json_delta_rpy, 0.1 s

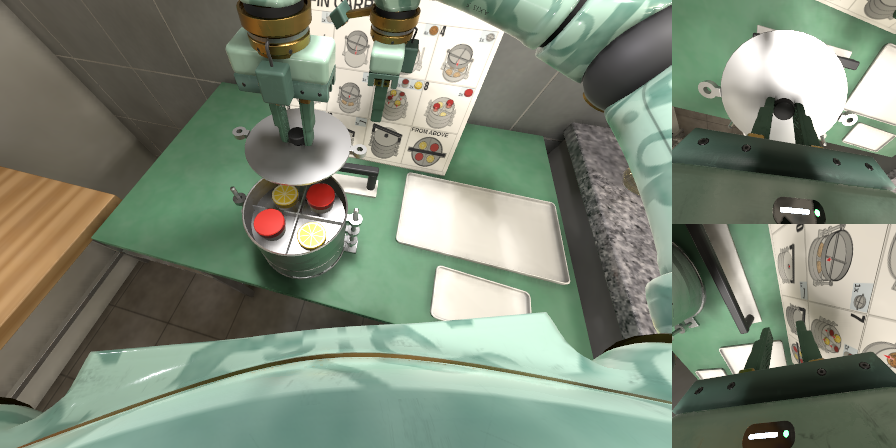R 561 -121 146, -1 0 -100, 96 -27 -1, 34. L 444 32 194, 0 1 -100, -27 -96 -1, 27. Base. Camera 158 -6 436, 46 -4 -89, -8 -100 0

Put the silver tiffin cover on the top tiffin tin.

{"left": {"position": {"x": -1.6, "y": -1.4, "z": -1.0}, "rotation": {"roll": -0.2, "pitch": -0.1, "yaw": -0.2}, "grip": 0.15}}
